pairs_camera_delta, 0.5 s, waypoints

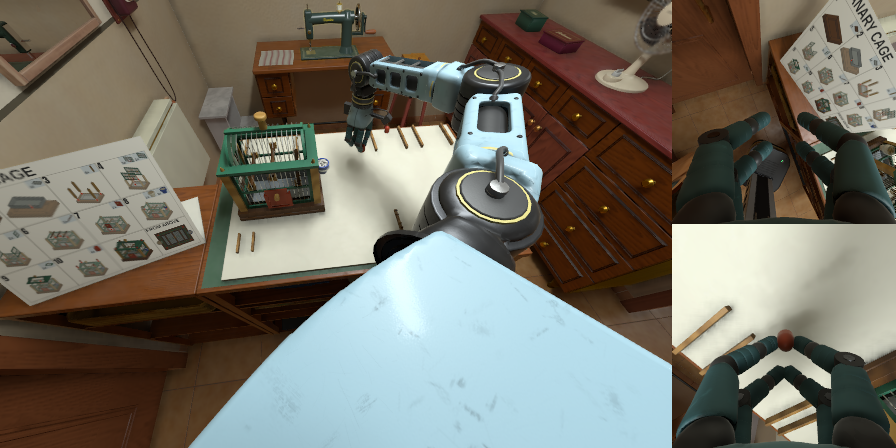R 70 -264 736, -2 53 85, -47 74 -48, 12, tips 19 -12 130, 19 16 131, -19 6 130, -19 -6 130. L -526 87 193, -28 30 91, 22 -90 37, 27, tips 19 21 131, 19 -22 131, -19 -21 131, -19 21 131. Base. Head -50 57. Camera 562, 0 -54 -84

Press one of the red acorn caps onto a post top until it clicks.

R: position x=-143 y=-48 z=-140 rotation rx=-0.1 ry=-15.7 rz=-24.6 grip=-12 thumb thumb_x=+0 thumb_y=+9 thumb_z=-3 index index_x=+0 index_y=-14 index_z=-5 middle middle_x=+0 middle_y=-12 middle_z=-6 ring ring_x=+0 ring_y=+12 ring_z=-6 | L: position x=+0 y=+0 z=+0 rotation rx=+0.1 ry=+0.0 rz=+0.0 index index_x=+0 index_y=-1 index_z=+0 middle middle_x=+0 middle_y=+0 middle_z=+0 ring ring_x=+0 ring_y=+0 ring_z=+0 | base forward=+0 left=+0 turn_left=+0.0 | head pan=+0.1 tilt=+0.0
